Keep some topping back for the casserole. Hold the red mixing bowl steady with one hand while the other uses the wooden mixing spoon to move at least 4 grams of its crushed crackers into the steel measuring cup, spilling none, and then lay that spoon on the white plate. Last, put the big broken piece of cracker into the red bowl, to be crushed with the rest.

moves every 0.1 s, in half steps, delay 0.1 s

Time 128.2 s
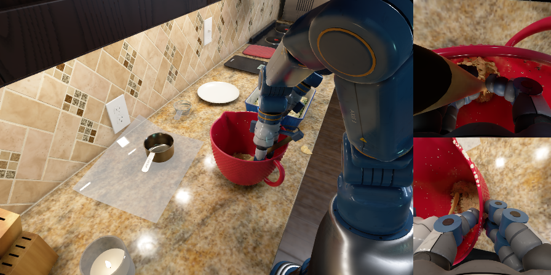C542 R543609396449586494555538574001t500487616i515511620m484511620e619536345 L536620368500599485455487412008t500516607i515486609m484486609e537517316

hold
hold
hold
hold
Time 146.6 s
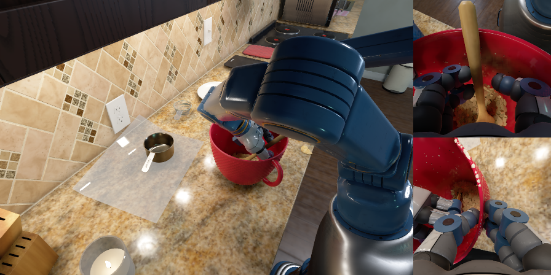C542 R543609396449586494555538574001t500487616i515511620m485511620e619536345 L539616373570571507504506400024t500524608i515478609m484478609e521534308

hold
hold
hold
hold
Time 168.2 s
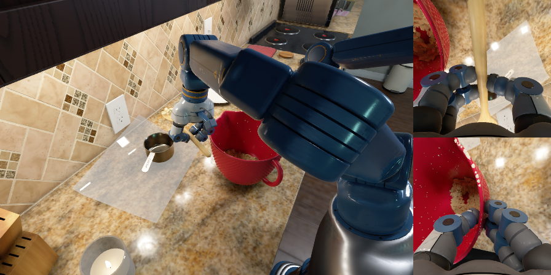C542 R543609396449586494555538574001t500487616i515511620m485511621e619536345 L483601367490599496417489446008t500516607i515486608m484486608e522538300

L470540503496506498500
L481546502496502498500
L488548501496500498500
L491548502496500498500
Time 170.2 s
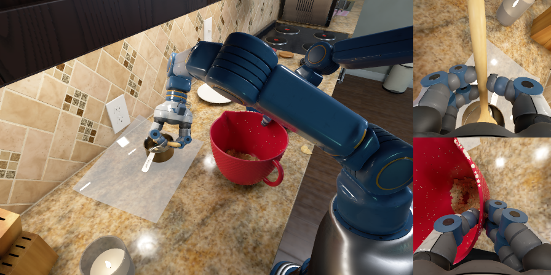C542 R543609396449586494555538574001t500487616i515511620m485511621e619536345 L469612373483570431410461483008t500516607i515486608m484486608e509544346

L494492505481512508500e507498528
L496494505485510507500e509494528
L498496504489508506500
L498496501492504503500
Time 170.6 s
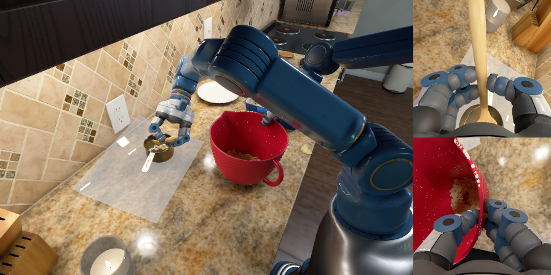C542 R543609396449586494555538574001t500487616i515511620m485511621e619536345 L468610374472558423411454498008t500516607i515486608m484486608e511544353

L498498501496502501500
hold
hold
hold
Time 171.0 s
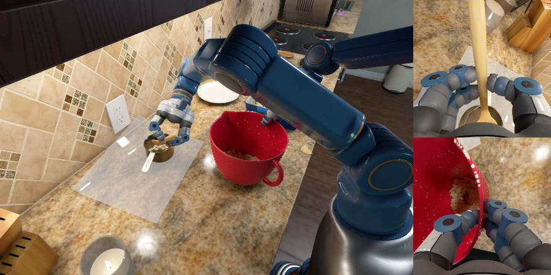C542 R543609396449586494555538574001t500487616i515511620m485511621e619536345 L467610375469554422412452502008t500516607i515486608m484486608e511544354

L503498498507496499500
L506498495516492498500
L508496491524488494500
L510496490529486492500
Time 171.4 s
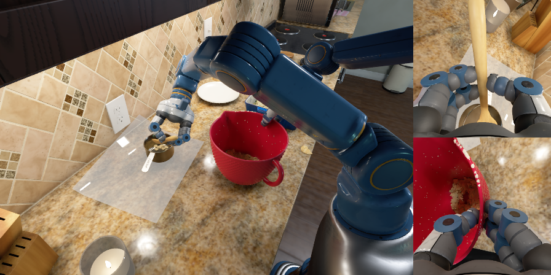C542 R543609396449586494555538574001t500487616i515511620m485511621e619536345 L468610374473561425412454494008t500516607i515486608m484486608e511543352

L511496489534486491500
L513494490535484493500
L513492490535486493500
L514490489534488494500
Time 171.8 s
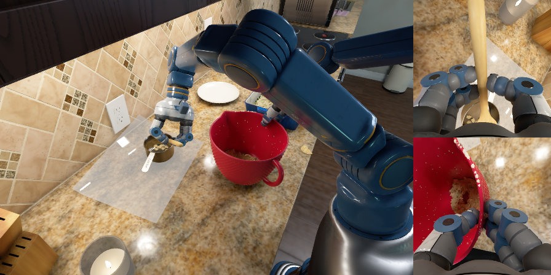C542 R543609396449586494555538574001t500487616i515511620m485511621e619536345 L471608372485579441411463474008t500516607i515486608m484486608e514536343

L516484488536490497500e540454456
L519478488538494501500e550446453
L524472489537498502500e555448447
L531472488535498503500t500491493i501505498m501507495e556456441
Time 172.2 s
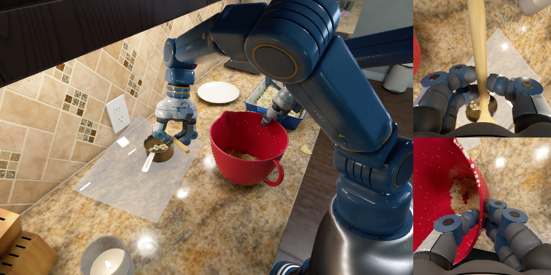C542 R543609396449586494555538574001t500487616i515511620m485511621e619536345 L475605369489593464412473460008t500516607i515486608m484486608e522526333

L554474488530496499500e558464435
L579474487522496496500e552474429
L597478488511496491500e542484437
Rt500506497m499496498 L604484490504496489500e533492449
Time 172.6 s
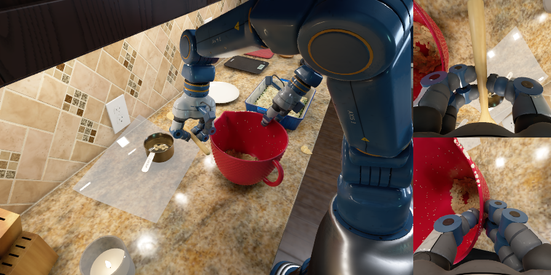C542 R543609396449586494555538574001t500487616i515511620m485511621e619536345 L488599367490598483413483454008t500516607i515485609m485486608e535518319

L605488492499494488500e528496455
L605488489497494487500
L605486489497496487500
L604486490497496487500
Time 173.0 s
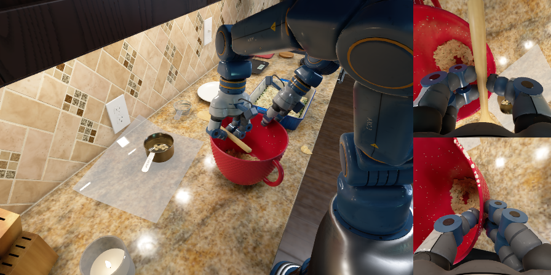C542 R543609396449586494555538574001t500487617i515511620m485511620e619536345 L512596365499598483414490451008t500516607i515485609m485486608e542517309

L595490492491496485500
L581492490482498481500
L551496491476502478500
L519502492470504478500
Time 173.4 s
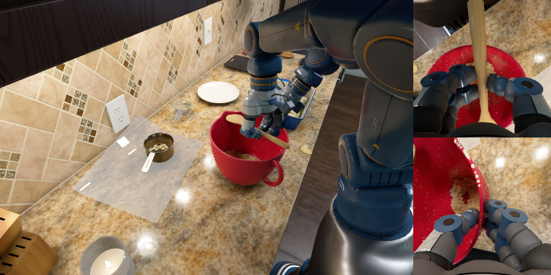C542 R543609396449586494555538574001t500487617i515511620m485511620e619536345 L531594363510596474414496450008t500516607i515485609m485486608e545516306

L502504493467506480500
L498504494467506480500
L498506494468506482500
L499508496468506482500
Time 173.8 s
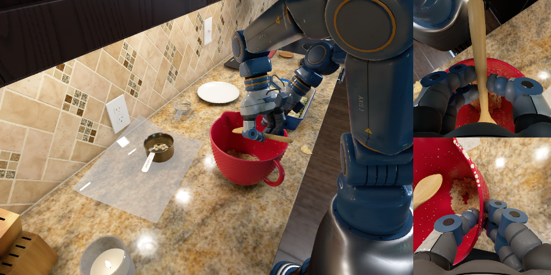C542 R543609396449586494555538574001t500487617i515511620m485512620e619536345 L532595362523584451411498454008t500516607i515485609m485486608e543513322

L502512496468504482500
L503518498466502483500
L505524496466502483500i500506497m500506496
L509526498468502485500
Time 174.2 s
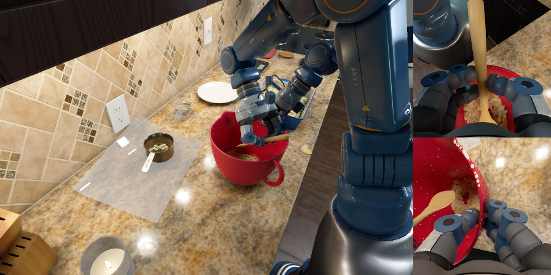C542 R543609396449586494555538574001t500487617i515511620m485512620e619536345 L532599361532566431410499457008t500516607i515485609m485486608e548511348

L510530497468502485500
L508532497468500485500
L502530499480500490500
L500528503492500496500
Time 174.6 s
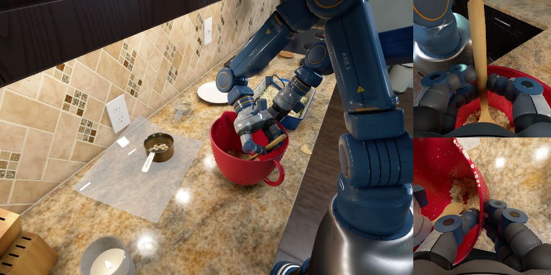C542 R543609396449586494555538574001t500487617i515511620m485512620e619536345 L534606360538543418409499458008t500516607i515485609m484486608e558521382

L498524504
L498522504
R500500500 L496520505512500506500
L493520508524500512500
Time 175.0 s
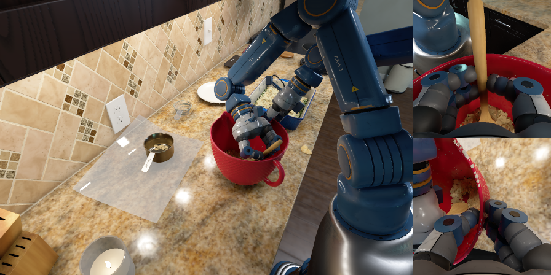C542 R543609396449586494555538574001t500487617i515511620m485512620e619536345 L533611361538543418409500458008t500516607i515485609m484486608e558528389

L492518509528500513500
L490516513525500513500
L489516519521500511500
L489514521517500509500
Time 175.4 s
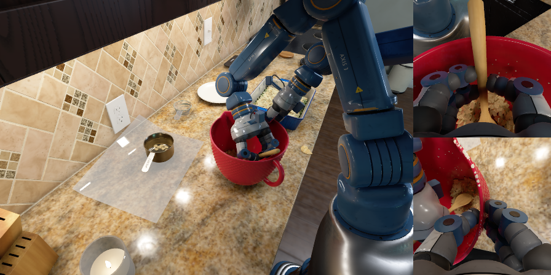C542 R543609396449586494555538574001t500488617i515511620m485512621e619536345 L531615364533561428409499458008t500516607i515485609m484486608e557522382

L488512520516500508500
L488510520516500508500
L491502515517500509500
L495492509519500511500
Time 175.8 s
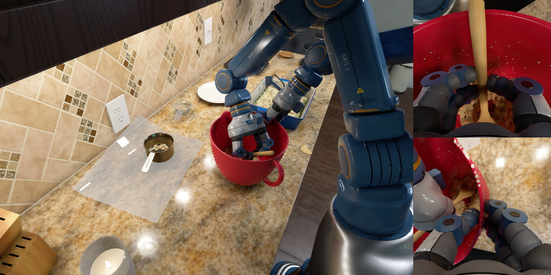C542 R543609396449586494555538574001t500488617i515511620m485512620e619536345 L529618368529571436410499457008t500516607i515485609m485486608e557520379

L496484505520500510500
L498482501521500511500
L500482500521500511500
Ri500496498m501496498 L500482500520500510500i500506496
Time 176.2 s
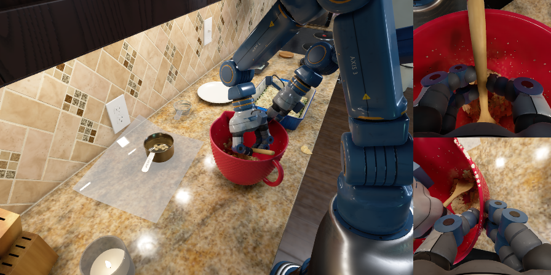C542 R543609396449586494555538574001t500488617i515511620m485512620e619536345 L528615369522583448410498457008t500516607i515485609m485486608e553513363

L500480497520500510500e447498374
L500480497520500510500e454508379
L500482497521500511500
L502482496521500511500
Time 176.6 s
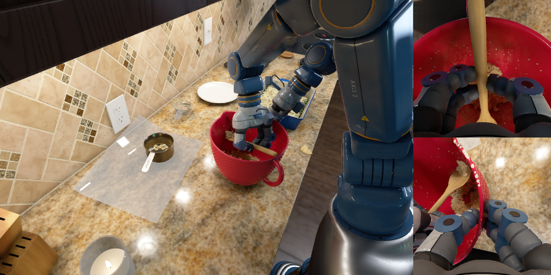C542 R543609396449586494555538574001t500488617i515511620m485512620e619536345 L528610369516591462410498457008t500516607i515486609m485486608e543512336

L509480488517500509500
L511482479513500507500
L511484479509500505500
L509488483508500504500
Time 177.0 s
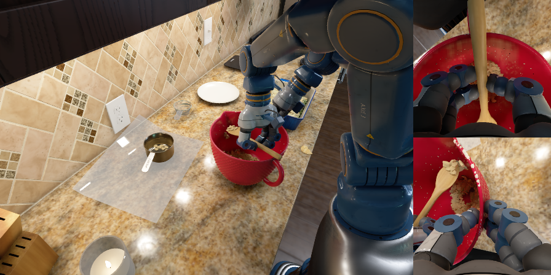C542 R543609396449586494555538574001t500488617i515511620m485512620e619536345 L530607365509596474410497457008t500516607i515486609m485486608e542514317

L505494491
hold
hold
hold
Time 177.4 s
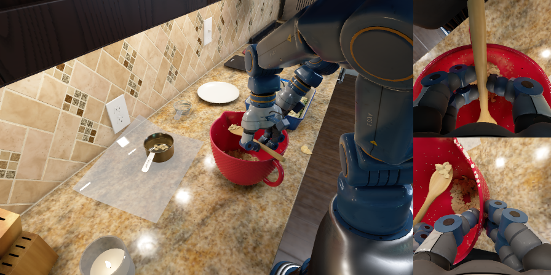C542 R543609396449586494555538574001t500488617i515511620m485512620e619536345 L531605364508597477410497457008t500516607i515486609m485486608e543516310

hold
hold
hold
L502496499504500505500
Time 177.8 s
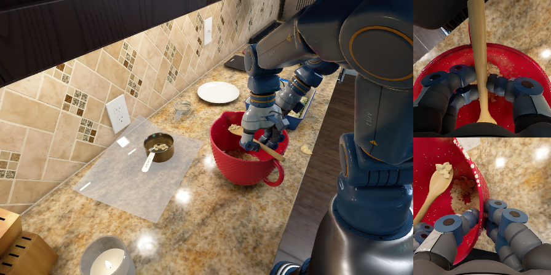C542 R543609396449586494555538574001t500488617i515511620m485512620e619536345 L531605364508597477410497457008t500516607i515486609m485486608e543516311

L502492499509498508500
L502490496514498512500
L501490494515498513500
L502490496517498515500
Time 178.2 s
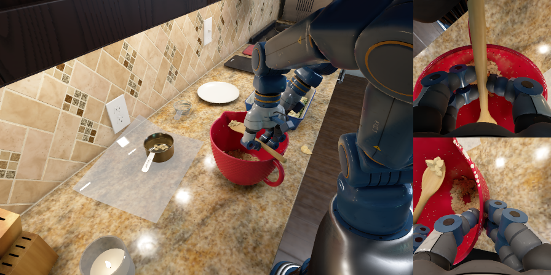C542 R543609396449586494555538574001t500488617i515511620m485512620e619536345 L531604363501599484411494455008t500516607i515486609m485486608e545517305

L502488496516498518500
L499488496516498518500
L491488495515498513500
L469492499509498508500
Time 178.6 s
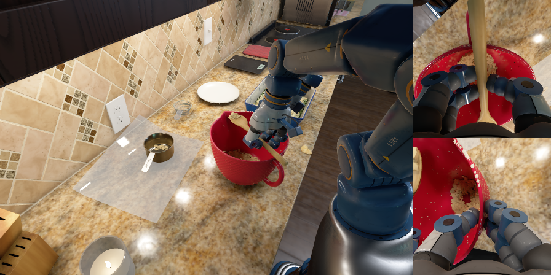C542 R543609396449586494555538574001t500488617i515511620m485512620e619536345 L531601362489599496412489453008t500516607i515486609m485486608e550520294

L448496505504498505500
L438498508
L435498508
L437498506
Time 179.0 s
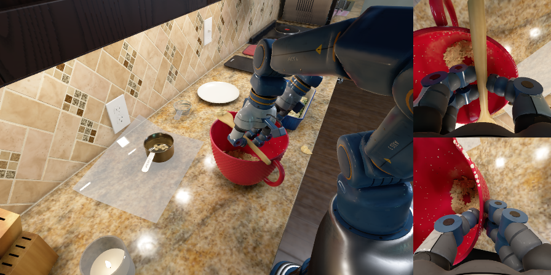C542 R543609396449586494555538574001t500488617i515511620m485512620e619536345 L519601363487599499413488452008t500516607i515486609m485486608e550520293

L437498506498498501500
L437498506
L438498505t500492494i500507495
L438498505
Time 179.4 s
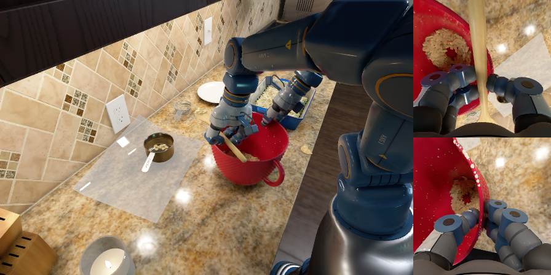C542 R543609396449586494555538574001t500488617i515511620m485512620e619536345 L505600364487599499414488451008t500516607i515486609m485486608e545520299

L437498506498498501500e473504524
Rt500506496m499496498 L437498506
L437498506
L439500507
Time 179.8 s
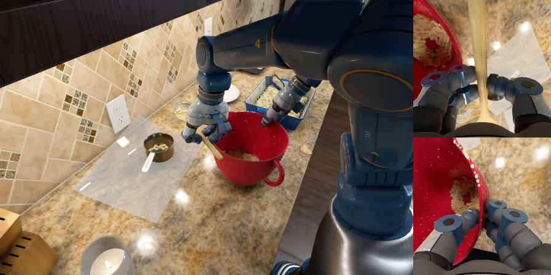C542 R543609396449586494555538574001t500488616i515511620m485512620e619536345 L491600366487599498414487450008t500516607i515486608m485486608e539520305

L442506507498498501500
L448518505497498500500
L458530505497500500500
L472540504496500498500
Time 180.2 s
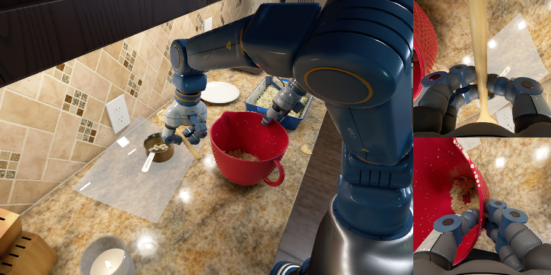C542 R543609396449586494555538574001t500488616i515511620m485512620e619536345 L479603367487599496415487450008t500516607i515486608m485486608e532523311

L484546502496500498500
L490548503496500498500
L490548503498500497500
L491548502496500495500
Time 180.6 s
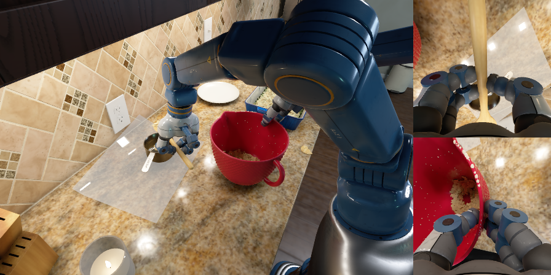C542 R543609396449586494555538574001t500488616i515511620m485512620e619536345 L475613368489599493414487450008t500516607i515486608m485486608e525527316

L492544503495500496500
L494526505488500497500
L494506505479502496500
L494490505472502494500
